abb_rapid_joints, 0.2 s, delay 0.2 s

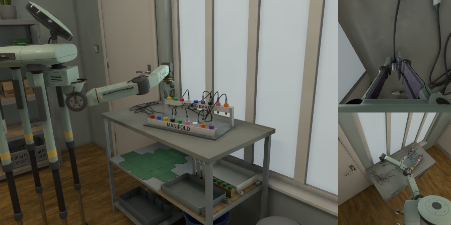R joints -12 96 -82 55 -90 99 137, 740 427 848, 2 1 -100, -93 -36 -2, 11. Torso joints 573. Base. Camera 676 -1476 1313, 3 96 -27, 100 -4 -4
MoveAbsJ [-12.0,95.9,-82.3,55.3,-90.2,98.7,136.6], vmax, fine, tool0;
g_MoveTo 11.1;
Set_torso [572.8];
Set_base [0.0,0.0,0.0];

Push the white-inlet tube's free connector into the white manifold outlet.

MoveAbsJ [6.2,101.4,-74.5,82.7,-94.3,88.1,150.3], vmax, fine, tool0;
g_MoveTo 0.0;
Set_base [-0.1,0.0,0.0];
